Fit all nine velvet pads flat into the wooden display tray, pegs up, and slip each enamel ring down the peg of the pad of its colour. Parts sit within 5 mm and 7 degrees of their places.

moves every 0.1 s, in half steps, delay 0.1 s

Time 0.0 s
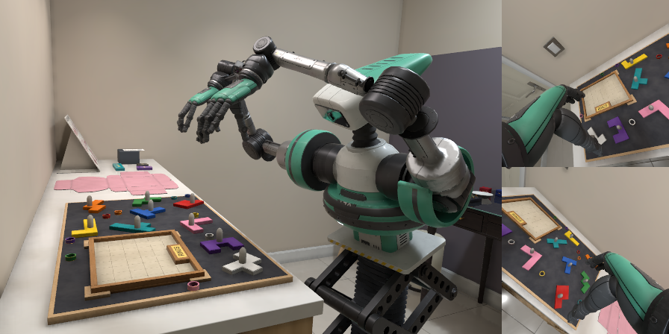C509 R463516548500600500417500445096t515488623i521606624m504606625r487607622l472604602e511532608 L487514466500600500583500555096t515512623i521394624m504394625r487393622l472396602e565492421

hold
Rm500498500
Ri498500500m500481499r500489501l500498501
Ri496500500m500456485r500458494l502476507
Ri495500500m502444462r502436467l506446496
Rm502457456r503447447l507438468
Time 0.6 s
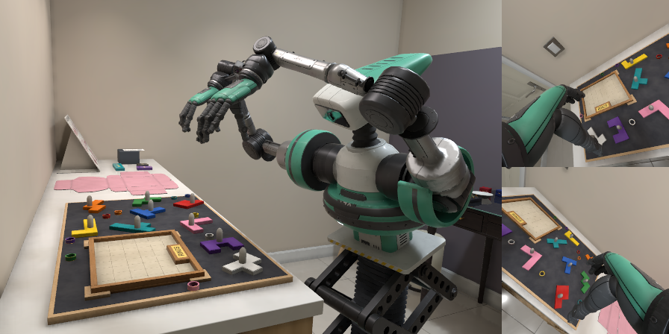C509 R463516548500600500417500445087t515488623i518605624m504574619r487580621l473591608e511532608 L487514465500600500583500555096t515512623i521394624m504394625r487393622l472396602e565492421

Ri498500500m502480467r502475452l504460454
Rm501495486
Rm500498493l501500485
Rm500500495r500500498l501500497
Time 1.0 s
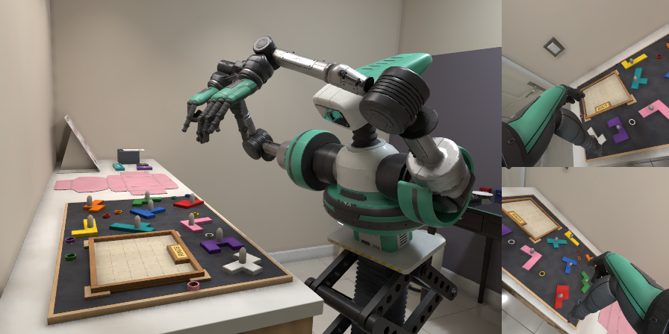C509 R463516548500600500417500445071t515488623i516605624m506543579r490540568l478539564e511532608 L487514466500600500583500555096t515512623i521394624m504394625r487393622l472396602e565492421

R502492501l501500498 L504490502e484516497
R504476502e502480501 L505474504499500502500e464536497
R505462502499500502500r500500499l500500498e505464502 L503462503e454544506
R504462502l500500498e508458506 L502464501e454544515
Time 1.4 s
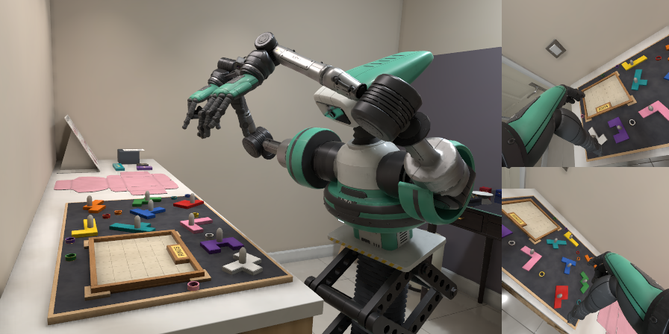C509 R464512549500600500417499445072t515488623i516605624m506543574r490540567l479539562e511530608 L487511466499600500583501555096t515512623i521394624m504394625r487393622l472396602e562495421

R498474499500500500500e510464507 L498476499e461542518
R495494498501500498500e506480505 L495496498501500498500e475532511
Re501496503 Le490520507
Re498502499 L497506497
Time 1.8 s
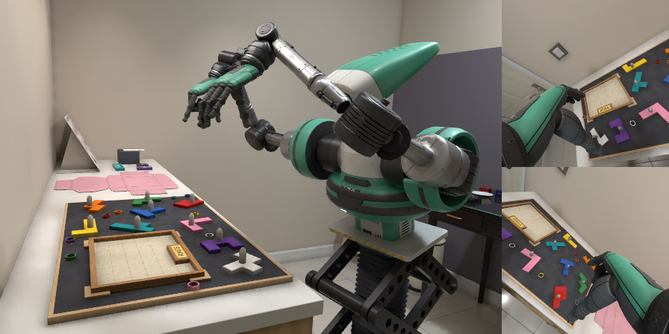C509 R464508549500600500417500445072t515488623i516605624m506543574r490540566l478539560e512523609 L487507466499600501583500555096t515512623i521394624m504394625r487393622l472396602e555503424

Re498502499
Re500500500
hold
hold
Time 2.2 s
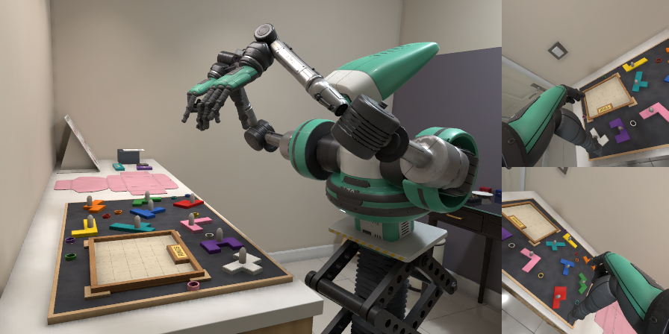C509 R463508548500600500417500445072t515488623i516605624m506543574r490540566l478539560e512524609 L487507465500600500583500555096t515512623i521394624m504394625r487393622l472396602e554504424

B501500501
B507500505
B515500511
L497500497 B524499517
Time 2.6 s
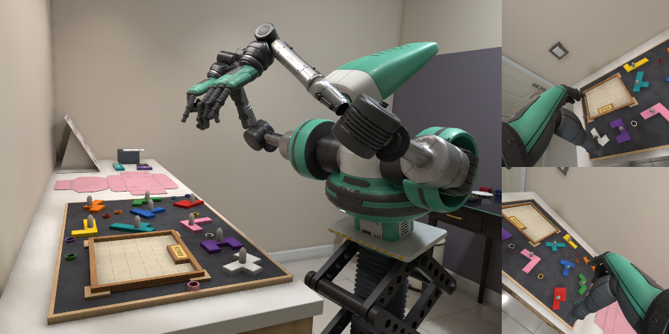C509 R462508547499600499417499444072t515488623i516605624m506543574r490540566l478539560e511524608 L486507464499600500583501556096t515512623i521394624m504394625r487393622l472396602e554504423

B530499521
B532500523
B529500521
B522500517
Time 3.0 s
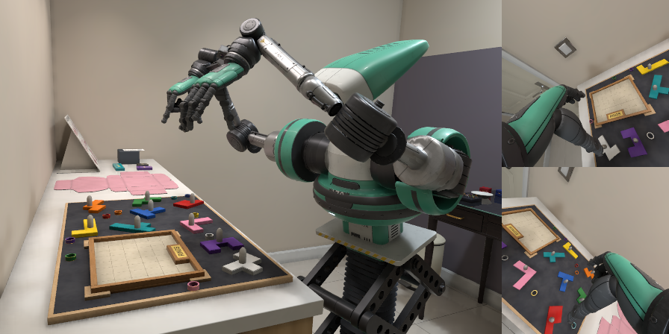C509 R449509531500600500421500439072t515488623i516605624m506543574r490540566l478539560e496524597 L478508450500600500579500561096t515512623i521394624m504394625r487393622l472396602e550504414

B513500510
hold
hold
hold
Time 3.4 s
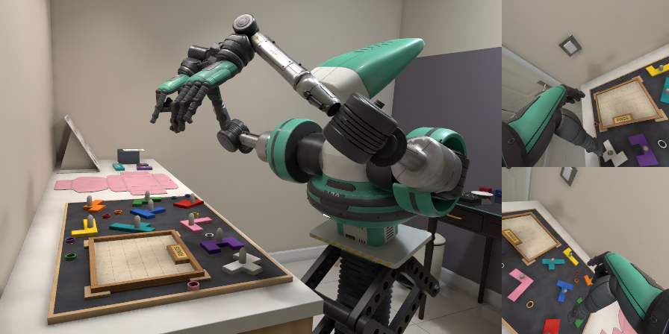C509 R445508524500600500422500437072t515488623i516605624m506543574r490540566l478539560e488524589 L476507444500600501578500563096t515512623i521394624m504394625r487393622l472396602e548504409

hold
hold
hold
hold
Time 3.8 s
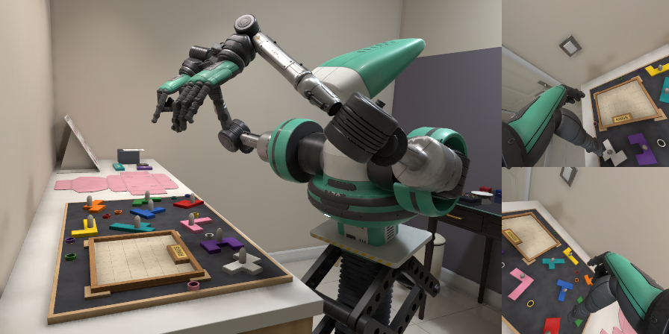C509 R445508525500600500422500437072t515488623i516605624m506543574r490540566l478539560e488524590 L476507444499600500578500563096t515512623i521394624m504394625r487393622l472396602e548504409

hold
Rt500502501i500498501 L526498481e521496472
Rt500507501i499493501 L556500453e556484439
Rt500512501i499489501 L598500412e599486402
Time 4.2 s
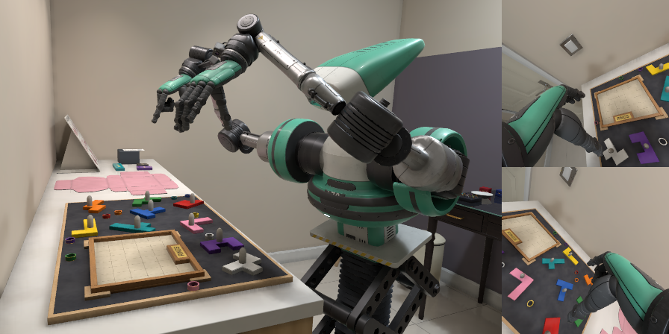C509 R445508525500600500422500437070t515488623i516604624m506543574r490540566l478539560e488524590 L480507442499600500578501563096t515512623i521394624m504394625r487393622l472396602e549504407

Rt500514501i500488501 L635498385e624506389
Ri500487500 L664498363e649530387
Ri500487500 L678498352e677546404
Rt500503498i500488500 L683498345e701550428
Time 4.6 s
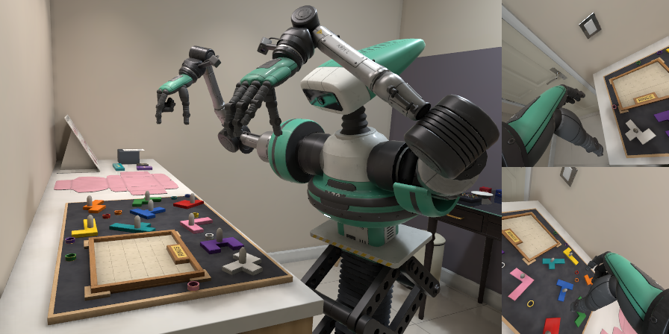C509 R445508525500600500422500437047t515504626i515588625m506543574r490540566l478539560e488524590 L508507418498600500578501563096t515512623i521394624m504394625r487393622l472396602e574505386

Rt500507499i500488500 L686498344
Rt500511500i500488500 L681498349
Rt500511500i500488500 L674498356
Rt500511500i500495500 L636498386
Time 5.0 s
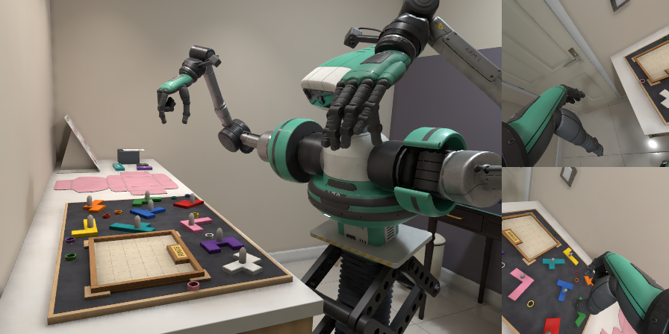C509 R446508525500600500422500437032t515512624i515574625m506543574r490540566l478539560e488524590 L545507387498600500578501563096t515512623i521394624m504394625r487393622l472396602e616517376

Rt500510500i500495500 L593498423
Rt500510500i500497500 L546498461
Rt500501499i500496499
Rt501513497i502483496m500500498r500501498l501500498
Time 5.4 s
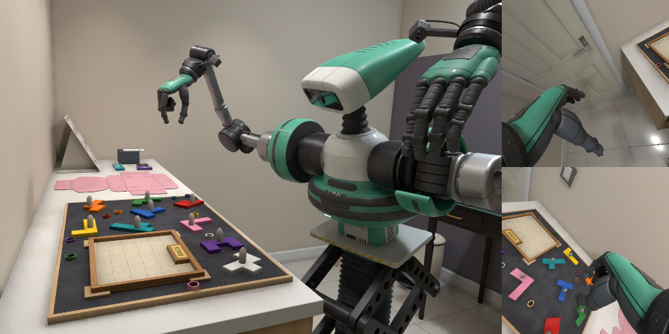C509 R446508525500600500422500437017t515524625i515568626m506543574r490540566l478539560e488524590 L562507373499600500578501563096t515512623i521394624m504394625r487393622l472396602e638522383

Rt500502500i500499500m500500501r500501500l501500499
Rt501509498i501493498m500501500
Rt499496502i498508502m500500501r500500501
R500500500t499499501i499505501
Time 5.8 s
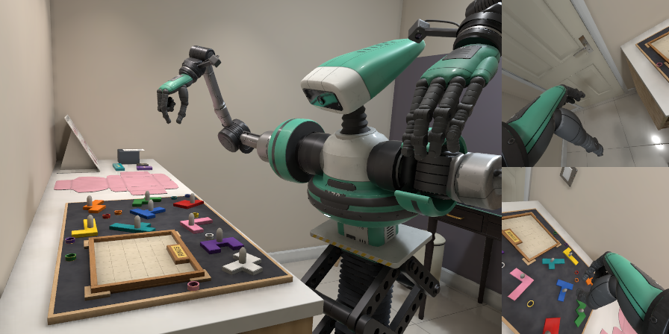C509 R446508525500600500422500437007t516530623i516560624m506544574r490541565l479539559e488524590 L562507373499600500578501563096t515512623i521394624m504394625r487393622l472396602e638522383

R500500496500498500500 L500500500
R501502492502496501500
R502504486502492501500
R504504480502490501500
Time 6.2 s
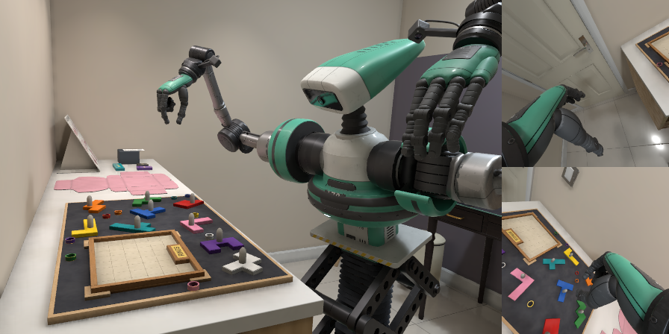C509 R446509524499600500423500436012t515528624i515566625m506543574r490540566l479539559e488524589 L562507373499600500578501563096t515512623i521394624m504394625r487393622l472396602e638522383

R505504474504488500500
R507506470506484501500
R509506465505482502500
R511508461505480502500
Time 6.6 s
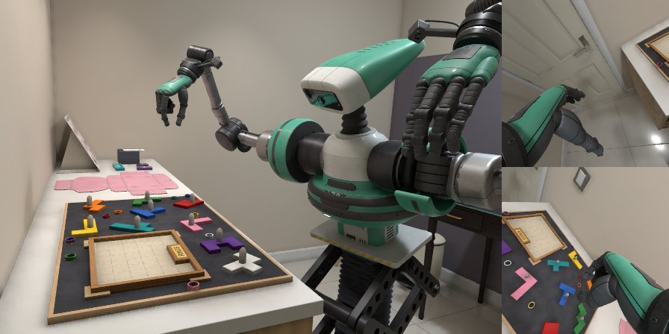C509 R447510518499600504430502428012t515528624i515566625m506543574r490540566l479539559e486522588 L562507373499600500578501563096t515512623i521394624m504394625r487393622l472396602e638522383

R512508459507480503500e491486485
R514508458508478501500e489482484
R517508457510476502500e491480485
R517512457512476503500e493478486
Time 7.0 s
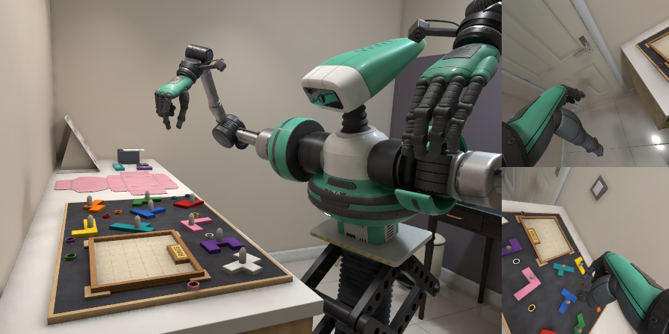C509 R449511510496600509442505419012t515528624i515566625m506543574r490540566l479539559e483520585 L562507373499600500578501563096t515512623i521394624m504394625r487393622l472396602e639521383

R519510458513476506500e497472488
R520512461513476506500e499468488
R517514466514476504500e502464490
R518514471515478505500e504460491
